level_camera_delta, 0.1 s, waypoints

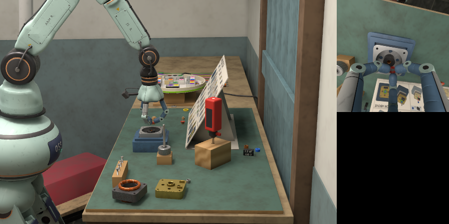R -75 594 1797, 1 100 1, 40 -2 92, 12, tips 0 -14 132, 11 7 132, -12 7 133. Base. Camera 693, -1 29 96, 100 2 0

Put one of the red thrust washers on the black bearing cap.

R496513490498500501488t500503498i497498498m505497497 B500501500
